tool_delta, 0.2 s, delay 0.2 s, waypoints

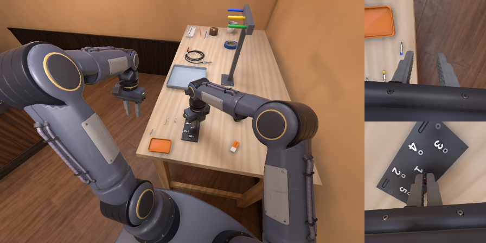R 64 589 441, -1 100 0, 85 1 53, 5. L -211 493 433, -8 96 -25, -96 0 28, 36. Camera 625, 0 79 62, 100 0 0

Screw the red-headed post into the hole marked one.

R501500500499500597495 L500500500
